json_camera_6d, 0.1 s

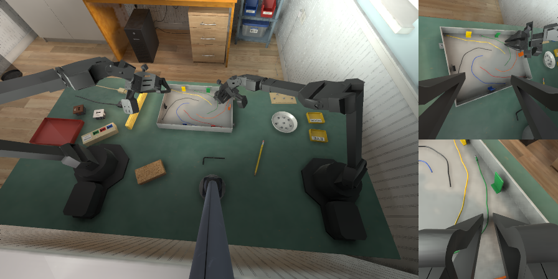R 35 -221 806, -49 9 87, 52 -77 38, 14. L -183 -189 604, 47 5 88, 87 15 -48, 66. Camera 647, 0 -44 -90
{"right": {"position": [0.035, -0.221, 0.806], "rotation": [-0.698, -0.637, -0.328, 0.521, -0.766, 0.377], "gripper": 0.014}, "left": {"position": [-0.183, -0.189, 0.604], "rotation": [0.157, -0.987, -0.027, 0.866, 0.151, -0.476], "gripper": 0.066}}

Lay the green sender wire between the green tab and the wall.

{"right": {"position": [0.034, -0.220, 0.805], "rotation": [-0.699, -0.633, -0.331, 0.516, -0.768, 0.380], "gripper": 0.002}, "left": {"position": [-0.184, -0.189, 0.604], "rotation": [0.157, -0.987, -0.027, 0.866, 0.151, -0.477], "gripper": 0.066}}
